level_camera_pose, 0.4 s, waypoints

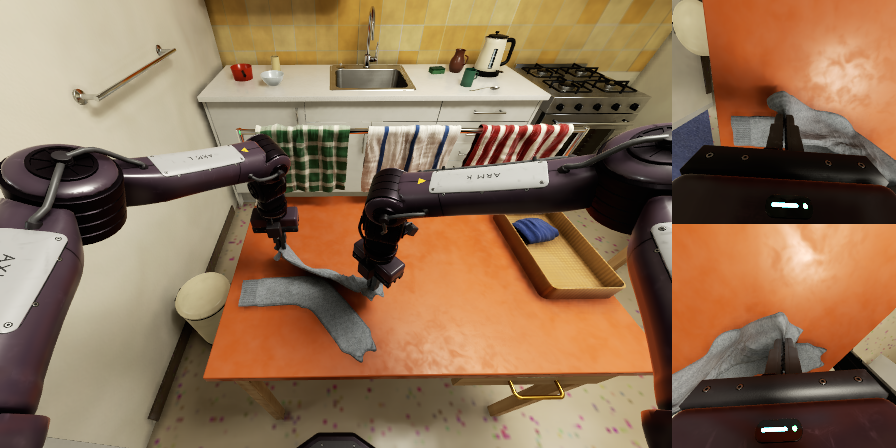R 90 562 338, 0 100 0, 64 0 -77, 3. L -151 562 462, 0 100 0, 100 0 5, 3. Base. Head 0 46. Camera 1505, 0 72 69, 100 0 0
R522640334500600500564500423003 L462640365500600500600500505003 B500500500 E500500

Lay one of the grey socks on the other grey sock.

R515654320500600500564500423000 L455654351500600500600500505000
